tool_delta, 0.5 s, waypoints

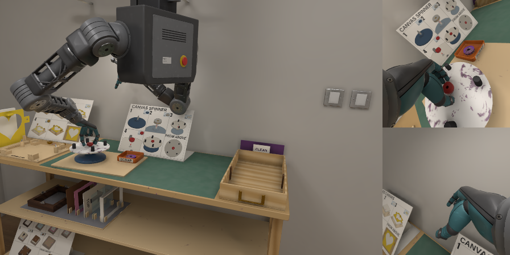R -428 145 1647, -46 85 25, 6 -25 97, 49, tips 15 3 125, 14 90 125, 6 44 74, -10 40 66. L -517 434 1379, -1 100 -1, -68 -1 -74, 44, tips 15 -17 124, 24 -76 125, 6 -76 125, -10 -40 66. Base. Camera 533, 1 23 97, 100 -5 0

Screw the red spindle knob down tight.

R500500500500500500499t500500500i500501500m500500500r500500500 L502497499502501409500t500500500m500500500r500500499
